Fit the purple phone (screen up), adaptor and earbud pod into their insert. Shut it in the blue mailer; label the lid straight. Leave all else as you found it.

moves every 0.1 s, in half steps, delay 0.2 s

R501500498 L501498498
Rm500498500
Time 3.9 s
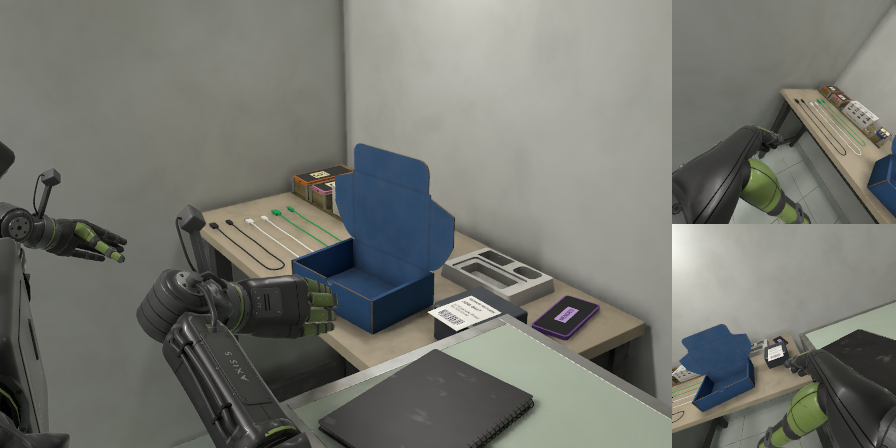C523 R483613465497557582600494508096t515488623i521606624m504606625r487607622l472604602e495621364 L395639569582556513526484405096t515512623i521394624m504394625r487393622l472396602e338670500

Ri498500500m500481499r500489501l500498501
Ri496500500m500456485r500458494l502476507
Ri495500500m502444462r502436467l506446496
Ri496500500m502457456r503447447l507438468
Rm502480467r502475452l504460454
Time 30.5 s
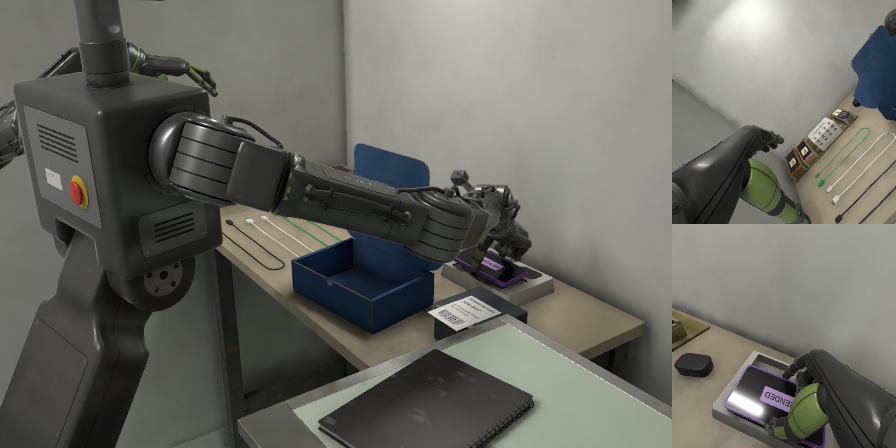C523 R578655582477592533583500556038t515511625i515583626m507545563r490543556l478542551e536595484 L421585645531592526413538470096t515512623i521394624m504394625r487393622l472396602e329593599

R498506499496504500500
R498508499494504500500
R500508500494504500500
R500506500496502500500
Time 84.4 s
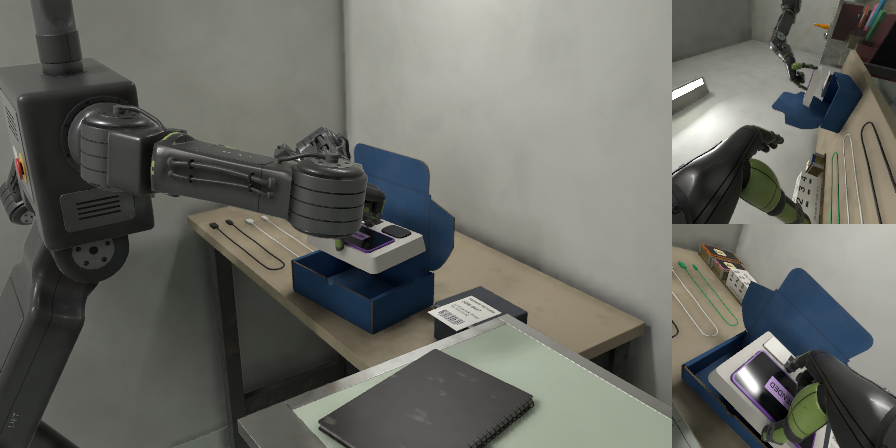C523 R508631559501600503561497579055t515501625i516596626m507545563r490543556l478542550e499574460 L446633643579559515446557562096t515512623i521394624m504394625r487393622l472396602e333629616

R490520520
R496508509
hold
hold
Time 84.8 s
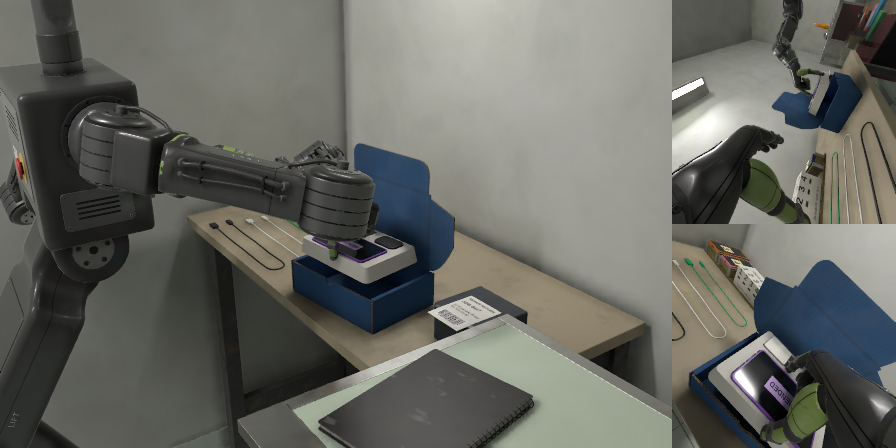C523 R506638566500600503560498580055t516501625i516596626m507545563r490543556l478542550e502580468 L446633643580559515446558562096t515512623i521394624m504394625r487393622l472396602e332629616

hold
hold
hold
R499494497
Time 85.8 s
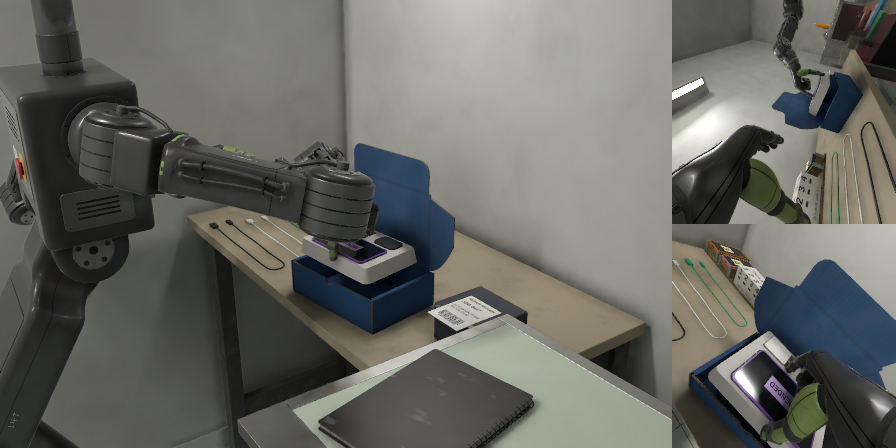C523 R506638566500600503560498580055t516501625i516596626m507545563r490543556l478542550e502580469 L446633643580559515446558562096t515512623i521394624m504394625r487393622l472396602e332629616

R503522508499498497500
R503520503
R502518501e500504506
hold
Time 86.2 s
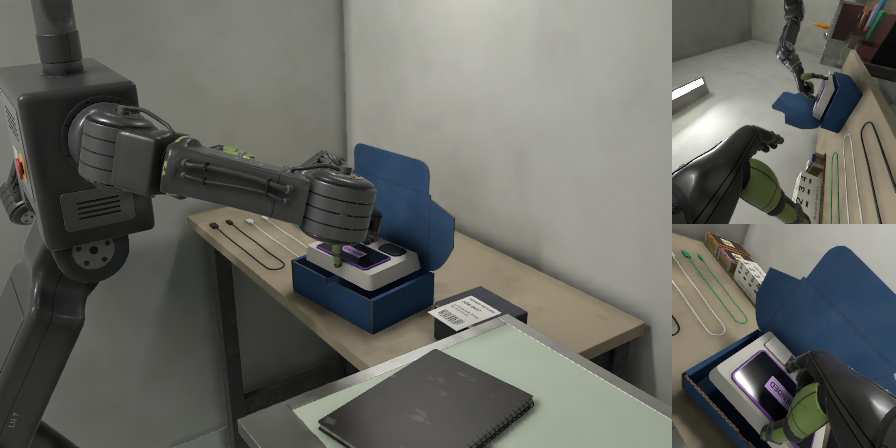C523 R508643568501600502559498580055t516501625i515596626m507545563r490543556l478542550e502582471 L446633643580559515446558562096t515512623i521394624m504394625r487393622l472396602e332629616

R498500499
hold
hold
hold
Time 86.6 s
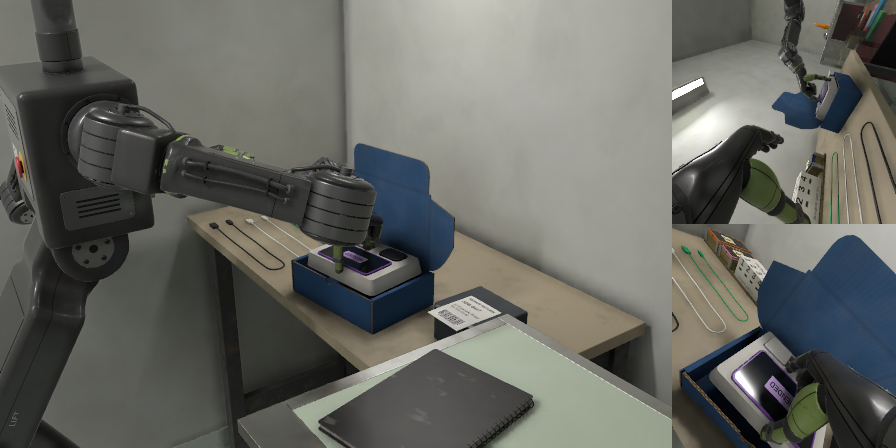C523 R508646568501600502559498580055t516501625i515596626m507545563r490543556l478542550e502583472 L446633643579559515446558562096t515512623i521394624m504394625r487393622l472396602e333629615

R499500497
R501504498
R501506498
R498506499t500537497
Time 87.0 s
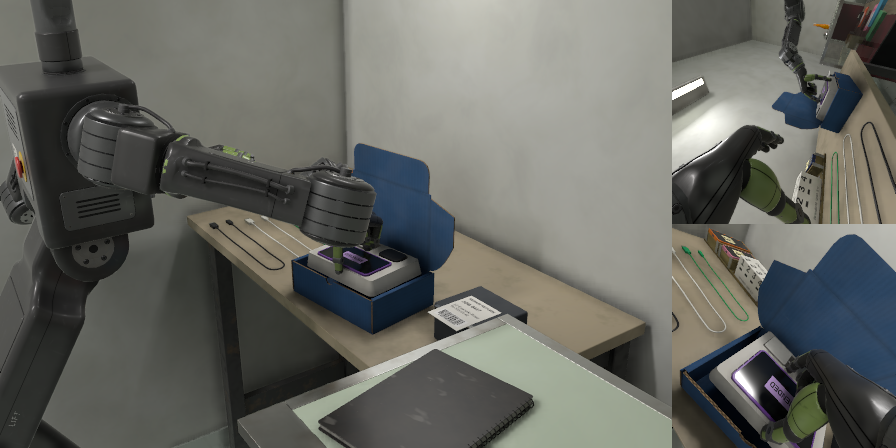C523 R508647568501600502559498580055t516501625i515596626m507545563r490543556l478542550e502583472 L446633643580559515446558562096t515512623i521394624m504394625r487393622l472396602e333629615

R498508499
R498508499
R498506499
R498506499
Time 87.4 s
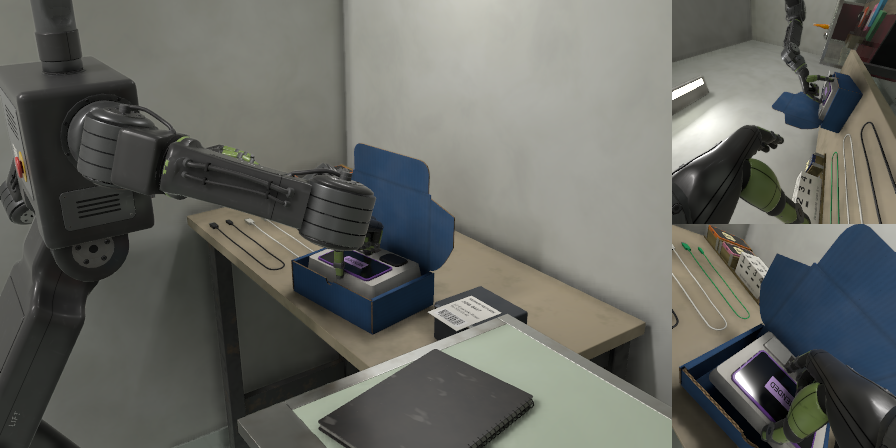C523 R509649568501600502559498580055t515501625i515596626m507545563r490543556l478542550e502585472 L446633643580559515446558562096t515512623i521394624m504394625r487393622l472396602e333629615

R499506497
R499508497
R499508497
R498506499
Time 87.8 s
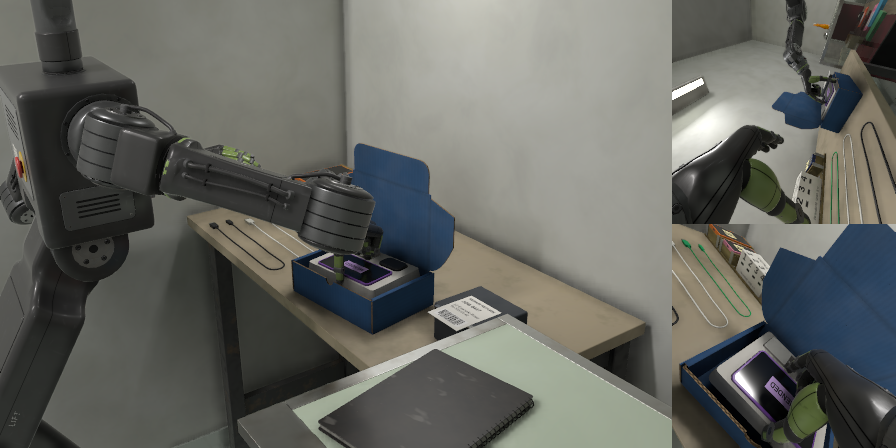C523 R508651568501600502559498580055t515501625i515596626m507545563r490543556l478542550e501586473 L446633643580559515446558562096t515512623i521394624m504394625r487393622l472396602e333629615

R498506499
R498506499
R499506497
R499506497
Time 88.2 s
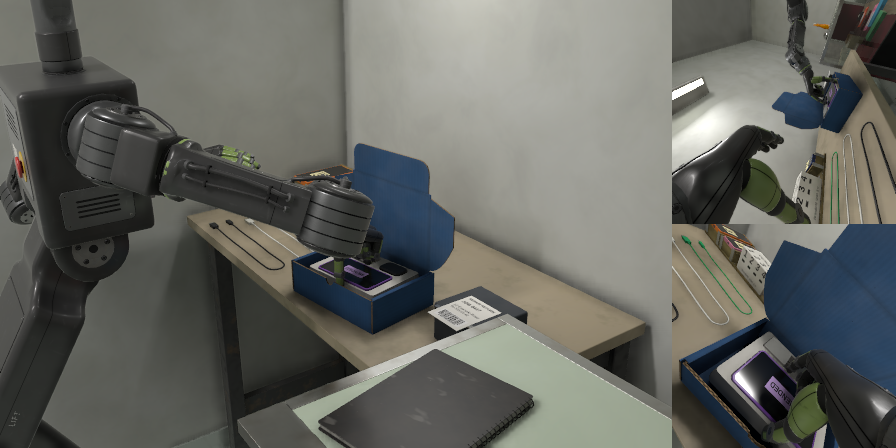C523 R508654568501600502559498580055t515501625i515596626m507545563r490543556l478542550e501587473 L446633643580559515446558562096t515512623i521394624m504394625r487393622l472396602e333629615

R498508499
R498508499
R498506499
R499506497
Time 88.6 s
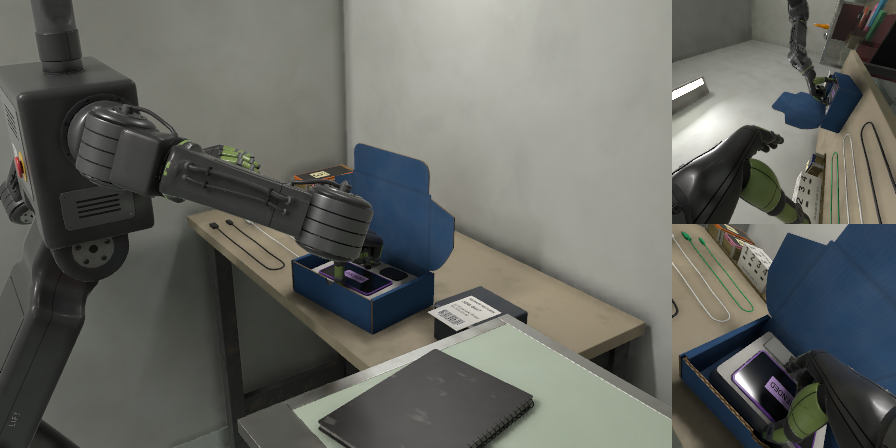C523 R508657568501600502559498580055t515501625i515596626m507545563r490543556l478542550e501589473 L446633643580559515446558562096t515512623i521394624m504394625r487393622l472396602e333629615

R499506497
R499506497
R498506499
R498508499
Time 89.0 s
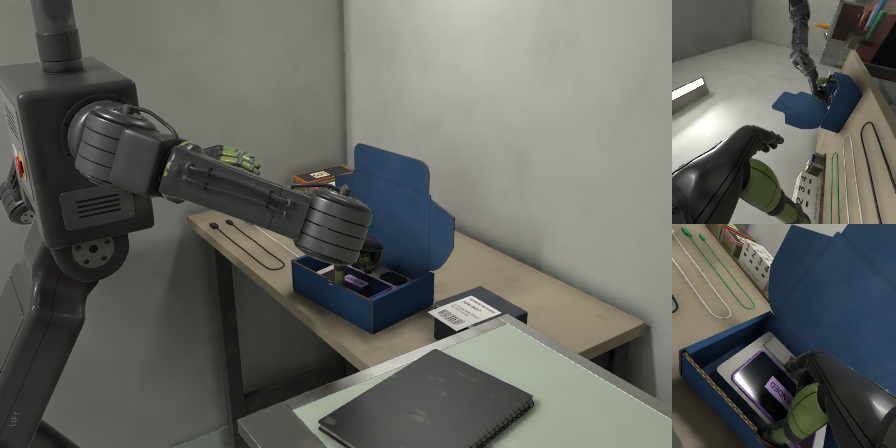C523 R509659568502600502559498580055t515501625i515596626m507545563r490543556l478542550e500590473 L446633643580559515446558562096t515512623i521394624m504394625r487393622l472396602e333629615

R498508499
R498506499
R499506497
R498496499
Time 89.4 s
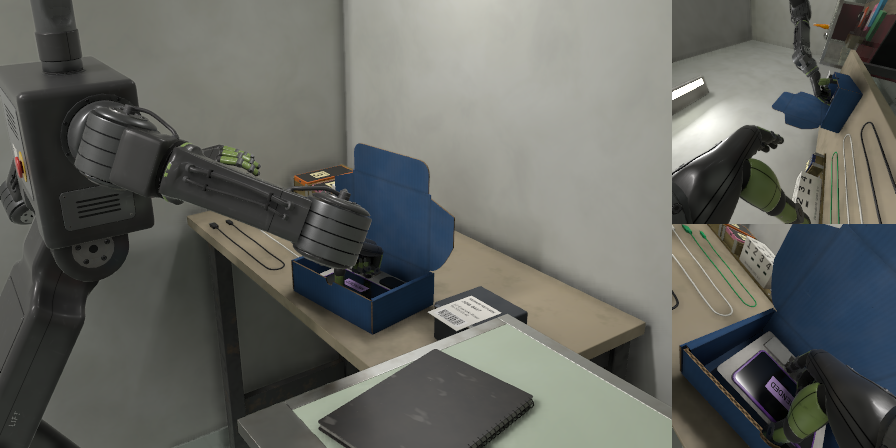C523 R508661568501600502559498580055t515501625i515596626m507545563r490543556l478542550e500592474 L446633643580559515446558562096t515512623i521394624m504394625r487393622l472396602e333629615

R499494497
hold
hold
hold
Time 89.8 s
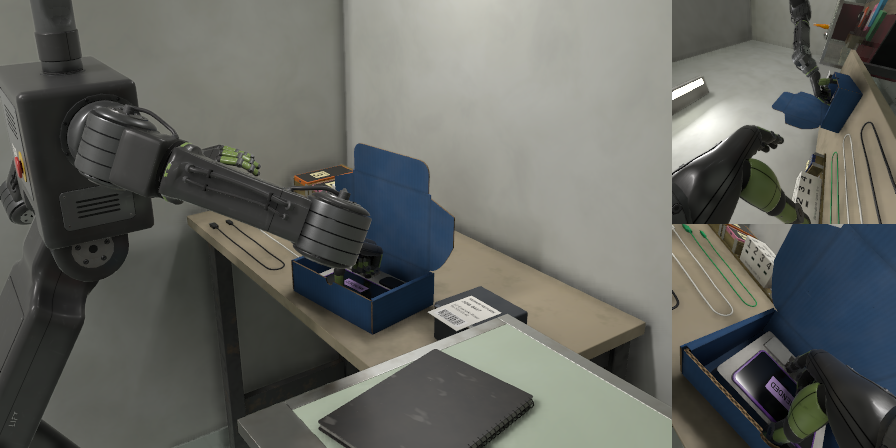C523 R508661568501600501559498580055t515501625i515596626m507545563r490543556l478542550e500592474 L446633643580559515446558561096t515512623i521394624m504394625r487393622l472396602e333629615

hold
R501500498t502534498i501469500
Rt501515501i501486502
Rt500499500i500501500
Rt500498500i500503500
Rt500498500
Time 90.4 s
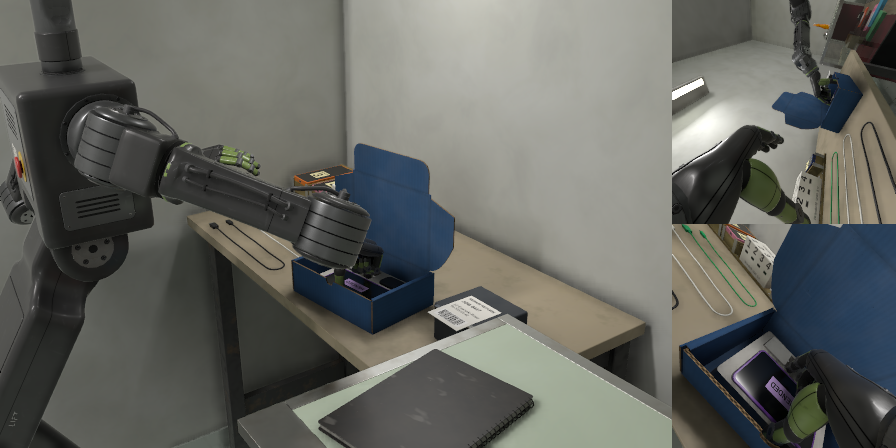C523 R509661568501600502559498580056t515500625i515596626m507545563r490543556l478542550e500592474 L446633643580559515446558562096t515512623i521394624m504394625r487393622l472396602e333629615

hold
R499498497
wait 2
Rt500501500
hold
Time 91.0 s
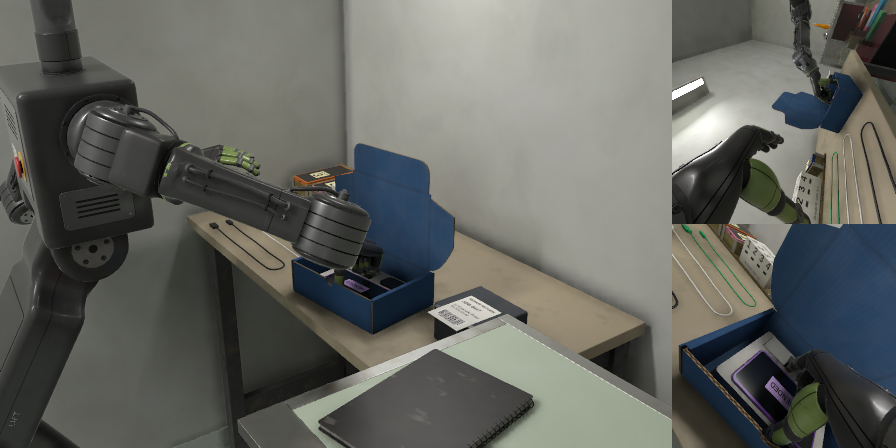C523 R509661568502600502559497580061t515497625i515599626m507545563r490543556l478542550e500592474 L446633643580559515446558562096t515512623i521394624m504394625r487393622l472396602e333629615

R499492497t499502500
R498484499t499502501
R500478500i499499500
R500474500t500500501i500499500
R502472501t500498500m500499503r500499502l500499501
R501472503t501497499i501501500m500499506r500498506l501498505
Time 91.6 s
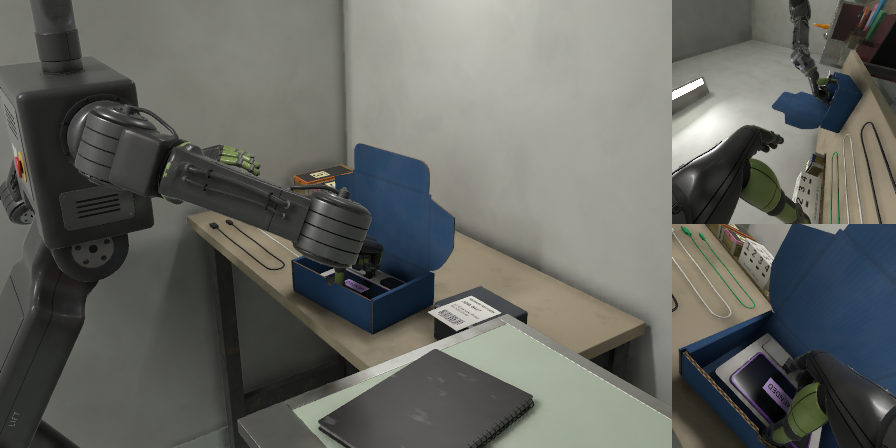C523 R509659568502600502560497580059t514498625i515599626m507545563r490543556l478542550e500591473 L446633643580559515446558562096t515512623i521394624m504394625r487393622l472396602e333629615

R501480503t500497499r500499504l500499504
R500490500t501497499i500501500m500500506r500497504l501498504
Rm500500506r500499505l501499504
Rl501499504
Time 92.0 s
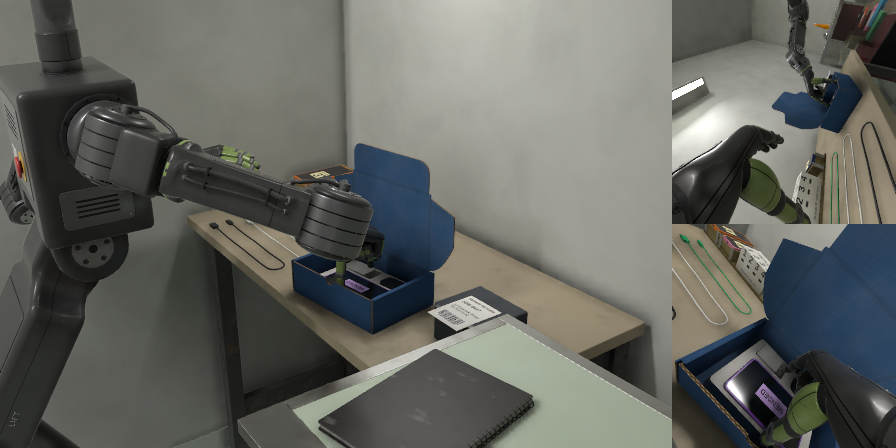C523 R509654569502600502559497580061t515496625i515599626m507544568r490541560l478540554e501588473 L446633643580559515446558562096t515512623i521394624m504394625r487393622l472396602e333629615

Rl500501503
Rr500500502l500500502
hold
R498500499r500500501
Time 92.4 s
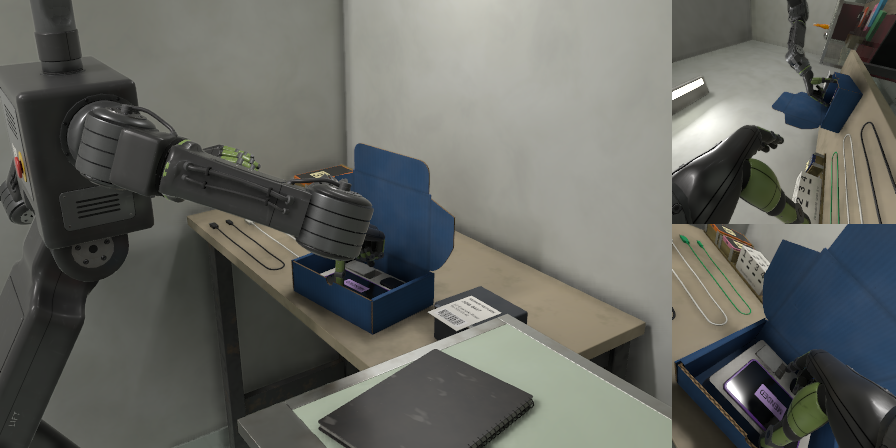C523 R509654569502600502559497580063t515494624i515600626m507544574r490540565l478539559e501588473 L446633643580559515446558562096t515512623i521394624m504394625r487393622l472396602e333629615

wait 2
Rm500499501
hold
Li501500500r500513502l500503502
Li502500500m501500500r501546492l502524507
Lm502500500r502562468l506556494
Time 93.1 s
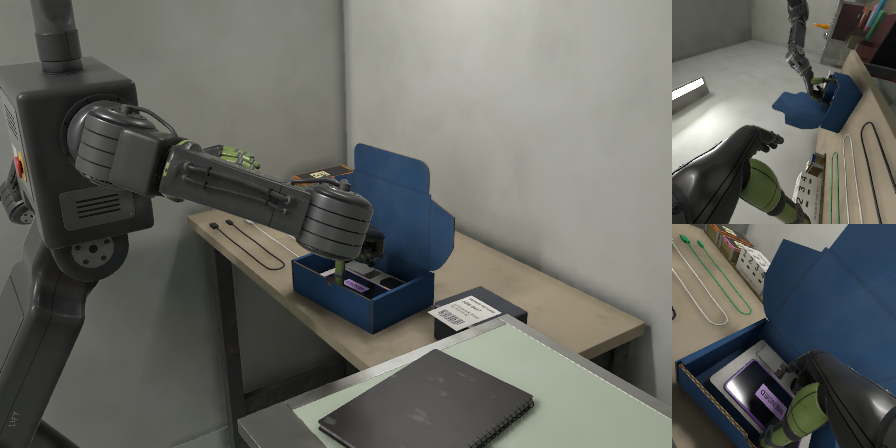C523 R509654569502600502559497580063t515494624i515600626m507543574r490540566l478539560e501588473 L446633643580559515446558562096t515512623i521394624m504394625r487393622l472396602e333629615

Li502500500r502552450l507562465
Lr501522455l505540454
Lr501505476l502511463
Ll500500487
